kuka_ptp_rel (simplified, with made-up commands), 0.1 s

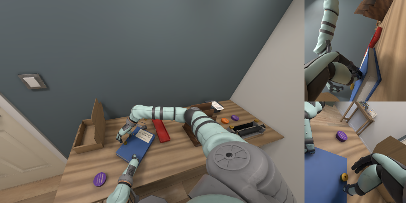R joints 50 51 -55 90 111 -65 -31, 473 -152 76, 0 0 -100, 13 99 0, 40, tips 13 13 104, 20 66 106, 6 66 105. L joints 16 8 -64 97 -36 -35 47, 353 -143 40, 63 -29 -72, -33 73 -59, 0, tips 10 -39 103, 18 -41 105, 3 -42 106. Torso joints 283. Base. Camera 108 -53 645, 62 -49 -61, -59 -81 5

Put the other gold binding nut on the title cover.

R: PTP_REL {A1 -0.31, A2 1.33, A3 0.53, A4 -0.06, A5 -1.05, A6 1.48, A7 2.33}
R: GRIP(40.1)
